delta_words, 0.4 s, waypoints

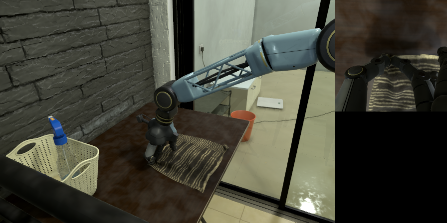R -78 549 749, -26 96 14, 50 1 86, 0, tips 0 -14 177, 30 103 173, 0 8 179, -30 105 172. Camera 1299, -2 43 90, 100 5 0

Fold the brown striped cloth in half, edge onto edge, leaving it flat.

R right 5 up 20 near 3 tipaway 1 tipleft 1 open 1t500515494i500495503m500478489r500503497
